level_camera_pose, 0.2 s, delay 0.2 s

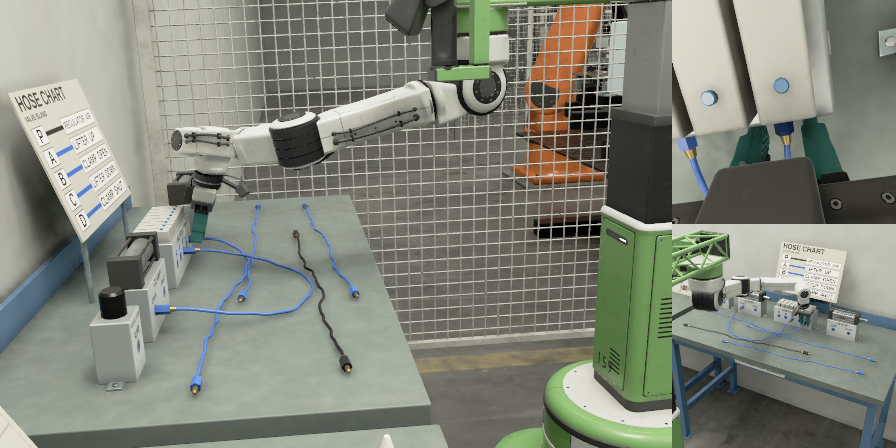R -348 449 1563, -26 96 -2, -7 0 100, 31. Base. Camera 503, -1 27 96, 100 4 0
R413612641474596498493500600031 B500500500

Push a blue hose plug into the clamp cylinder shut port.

R415609641473596498492500600032
